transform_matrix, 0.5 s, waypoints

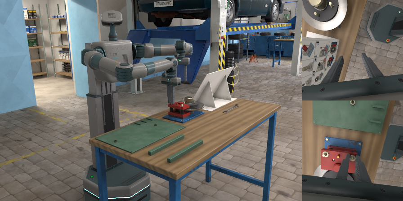R 579 22 105, 0 0 -100, -100 1 0, 20. L 443 317 190, 0 0 -100, -92 -40 0, 60. Base. Camera 1704 -1426 621, -65 72 -27, 75 66 -3
right matrix: -0.010 -1.000 -0.002 0.579 -1.000 0.010 -0.003 0.022 0.003 0.002 -1.000 0.105; gripper: 0.020
left matrix: 0.396 -0.918 0.004 0.443 -0.918 -0.396 0.001 0.317 0.000 -0.004 -1.000 0.190; gripper: 0.060
base: 0.000 0.000 0.000

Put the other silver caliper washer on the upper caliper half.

right matrix: -0.012 -1.000 0.003 0.579 -1.000 0.012 0.003 0.022 -0.003 -0.003 -1.000 0.099; gripper: 0.011
left matrix: 0.394 -0.919 0.009 0.443 -0.919 -0.394 0.003 0.318 0.001 -0.010 -1.000 0.190
